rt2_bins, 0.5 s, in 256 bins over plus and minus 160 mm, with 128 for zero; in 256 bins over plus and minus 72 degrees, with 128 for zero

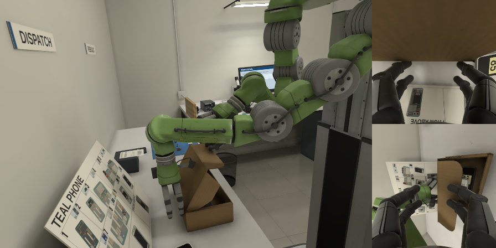R 467 -43 1035, 75 2 -66, -66 -2 -75, 54, tips 18 -35 147, 18 34 146, -18 35 147, -18 -35 146. L 600 35 864, -5 0 -100, -1 100 0, 90, tips 18 53 146, 18 -53 146, -18 -53 147, -18 52 147. Base. Camera 645 666 1320, -16 -94 -29, -98 19 -8

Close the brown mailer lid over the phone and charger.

0 134 128 104 128 143 128 145 128 128 128 128 128 128 128 128 128 128 128 128 128 128 128 128 128 128 73 128 128 128 128 128 128 128 128 128 128 128 128 128 128 128
